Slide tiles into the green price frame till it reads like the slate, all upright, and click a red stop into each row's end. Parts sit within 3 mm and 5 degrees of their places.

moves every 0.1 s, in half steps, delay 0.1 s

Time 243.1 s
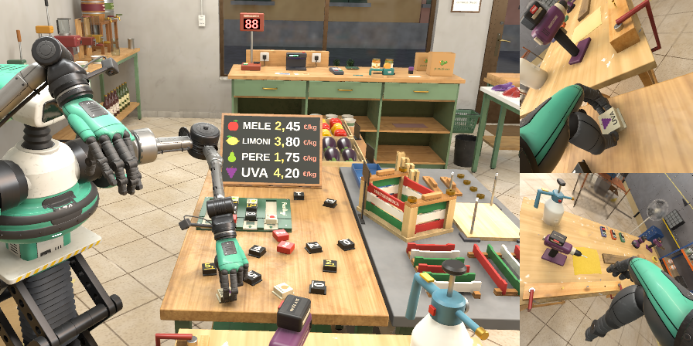C520 R440578455500600500582500443096t515488623i521606624m504606625r487607622l472604602e359584447 L482690538500600500467500595035t515477624i523427625m506427625r490460564l479461557e458618640

L497446510500502500500r500500497l500500498
L494430524500504500500r500500497l500500498
L486434558500508500500t502480495r500500497l500500498
L478448593500510500500
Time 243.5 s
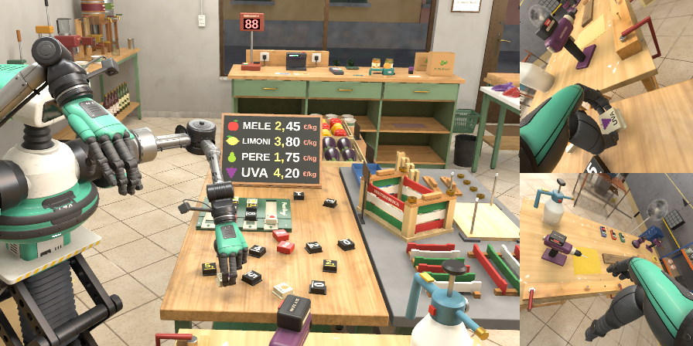C520 R440578455500600500582500443096t515488623i521606624m504606625r487607622l472604602e359584447 L481678542500600500469500595035t515477624i523427625m507427625r490460560l479460554e455616644

L474468612500512500500r500499497l500499498
L472486620502512501500
Re500500500 L474496621502512501500e389516568
L474500621501512503500r500499499l500499499e384520556
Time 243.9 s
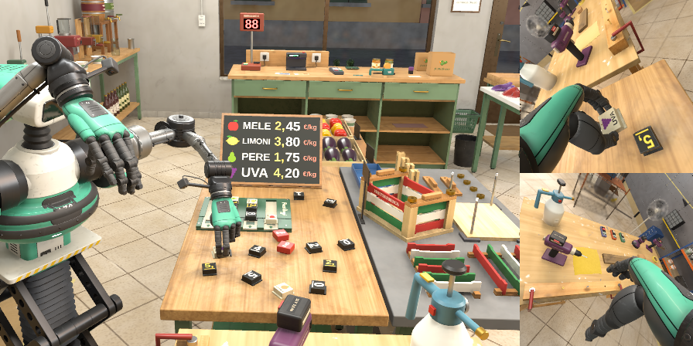C520 R440578456500600500582500443096t515488623i521606624m504606625r487607622l472604602e359584447 L476672566501600500477500597035t515477624i523427625m507427625r490459557l478459552e436616662

L472502620501512503500e384520543
L473502622502512501500
L473502622502512501500r499499499
L473502622502510501500
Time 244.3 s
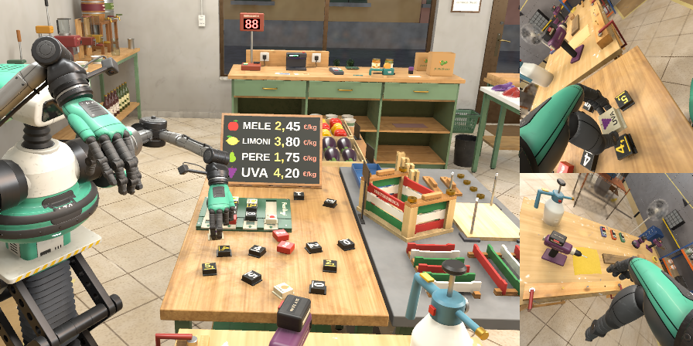C520 R440578455500600500582500443096t515488623i521606624m504606625r487607622l472604602e359584447 L470672591501600499486501599035t515477624i523427625m507427625r490458556l478458551e411620672

L474502621502510501500e412514501
L474506621501512503500e424516497
L474512621501512503500e439510494
L473518618503510502500e454504493
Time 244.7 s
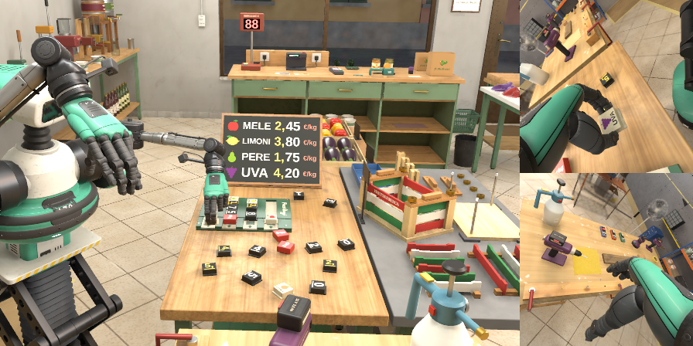C520 R440578455500600500582500443096t515488623i521606624m504606625r487607622l472604602e359584447 L464673617501600499493501600035t515477624i523427625m507427625r490458556l478458551e391623672

L476524604503510502500
L480532585502508501500
L489530556502506501500
L494522531502504501500
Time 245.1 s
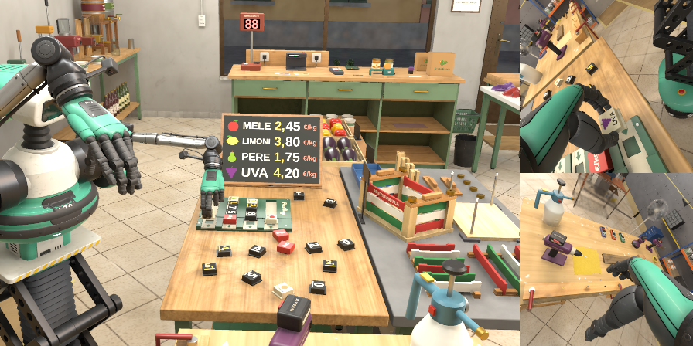C520 R440578456500600500582500443096t515488623i521606624m504606625r487607622l472604602e359584447 L460678637501600499500501600035t515477624i523427625m507427625r490458556l478458551e382624671

L498512512
hold
L499500502502500501500
hold
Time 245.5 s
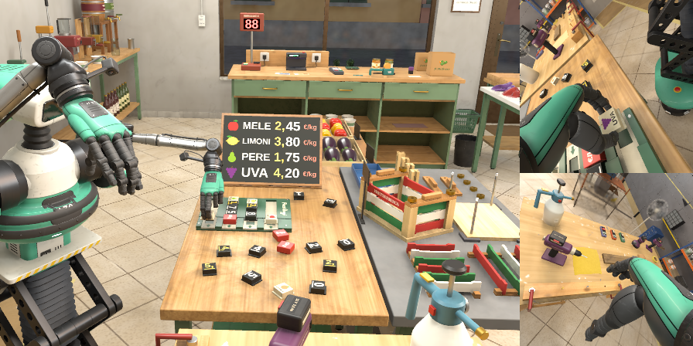C520 R440578455500600500582500443096t515488623i521606624m504606625r487607622l472604602e359584447 L459681640500600500501500600035t515477624i523427625m507427625r490458556l478458551e382624671

L502502501501500498500
L504518500499500493500
L504530500501500487500e489506496
L503526499e491490500
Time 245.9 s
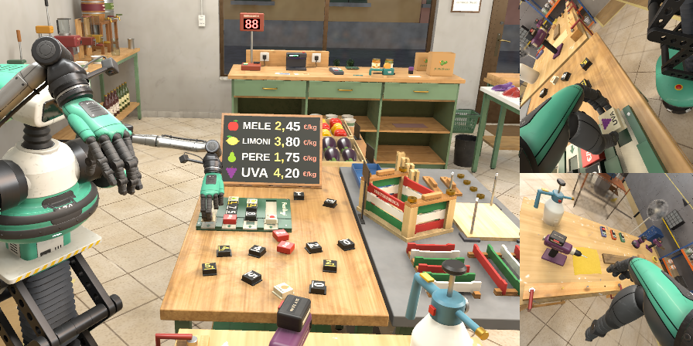C520 R440578455500600500582500443096t515488623i521606624m504606625r487607622l472604602e359584447 L460683640504600500501500600035t515477624i523427625m507427625r490458556l478458551e381625671

L500516500e501482503
L496508500499500502500
L493504501500500504500
L496502503500500512500
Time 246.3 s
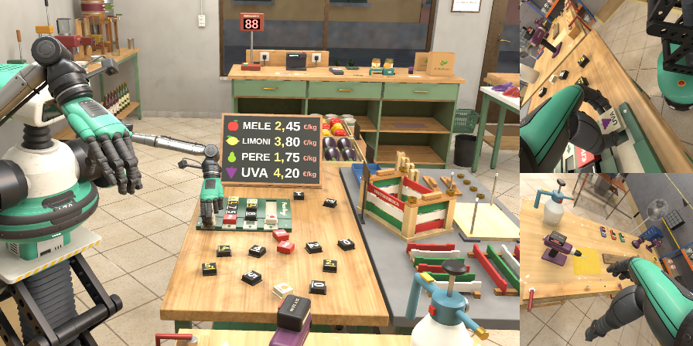C520 R440578455500600500582500443096t515488623i521606624m504606625r487607622l472604602e359584447 L460687640505600500501500600035t515477624i523427625m507427625r490458556l478458551e381623671

L502502505500500516500t502485496i500508498m499507498
L505504512500500512500t501495499i500503499m500503499
L504504521t500501500i500499500m500499500
L502502533t500501500
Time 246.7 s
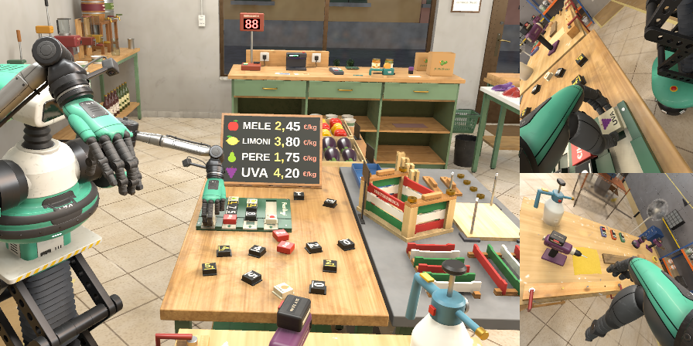C520 R440578455500600500582500443096t515488623i521606624m504606625r487607622l472604602e359584447 L460687642497600500501500600036t516478624i524427625m506427625r490458556l478458551e385622672

L501502544t500501500i500498500m500498500
L500500550t500502500i500498500m500498500
L500500548t500506500i500495500m500495500r500501501l500501501
L501500535i500496500r501503503l500500503
